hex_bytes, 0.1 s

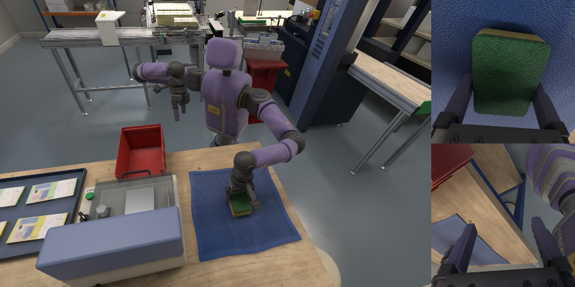R -122 526 697, 4 97 -22, 22 20 95, 68. L 107 635 380, 2 100 -5, -98 0 -22, 68. Camera 661, 3 70 71, 100 -5 0

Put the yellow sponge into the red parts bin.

8008008008008008000007F580380A800800800000
